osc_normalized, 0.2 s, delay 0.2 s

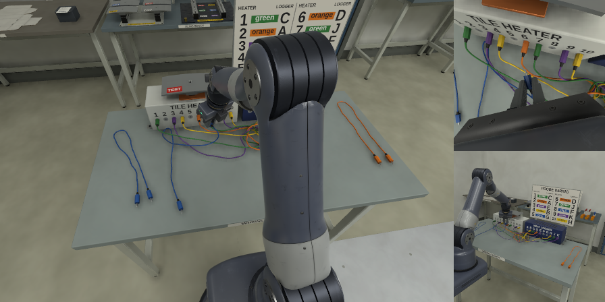R 604 125 101, 30 18 -94, 52 -85 0, 13. Base. Head -9 50. Camera 17 161 648, 63 -11 -77, -15 -99 1

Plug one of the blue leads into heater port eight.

[0.125, -0.058, -0.098, -0.003, -0.011, -0.319, 0.99, 0.000, 0.000, 0.000, 0.000, 0.000]
